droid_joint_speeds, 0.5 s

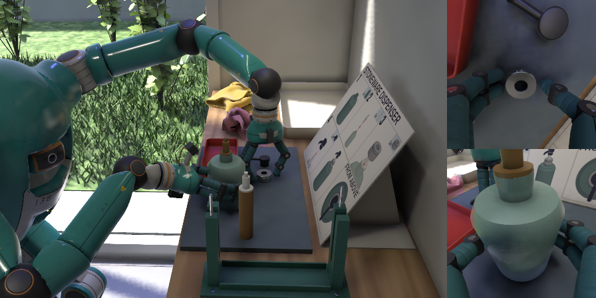R joints 78 45 -48 121 26 -53 134, 559 63 68, 63 68 -38, 73 -69 0, 78, tips 0 -50 145, 12 45 146, -12 46 147. L joints 129 57 -101 75 -69 78 73, 622 190 32, 1 0 -100, 84 54 0, 47, tips 0 33 146, 12 -31 147, -12 -31 147. Torso joints 351. Base. Camera 857 -875 651, -27 85 -45, 96 30 -2

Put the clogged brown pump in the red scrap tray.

[0.00, 0.00, 0.00, 0.00, 0.00, 0.00, 0.00, 0.50, 0.000, 0.000, 0.000, 0.000, 0.000, 0.000, 0.000, 0.000, 0.000, 0.07, 0.05, 0.05, 0.00, 0.04, 0.07, -0.04, 0.65, 0.000, -0.012, 0.000, 0.000, 0.014, 0.000, 0.000, 0.011, 0.000, 0.000, 0.000, 0.000, 0.000]
